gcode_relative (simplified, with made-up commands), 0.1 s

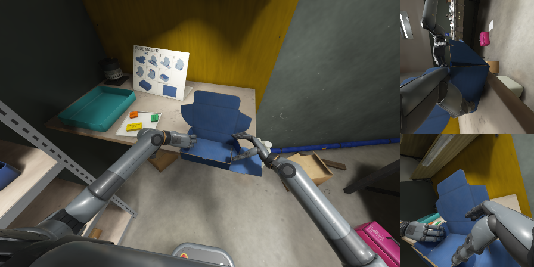R 529 -88 947, 10 90 -42, 96 3 29, 89, tips 17 -7 124, 28 96 126, 6 100 125, -17 101 121. L 584 136 881, 72 -17 -67, 17 98 -6, 17, tips 17 -30 124, 25 -64 125, 6 -63 125, -14 -64 121. Base. Head 8 48. Camera 128 10 1458, 66 9 -74, 14 -99 0

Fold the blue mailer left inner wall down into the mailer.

T1 G91 G1 X-0.5 Y-3.1 Z-1.4 A-4.1 B0.3 C-0.4 S88.9
T2 G91 G1 X0.0 Y0.0 Z0.0 A0.0 B0.0 C0.0 S16.4
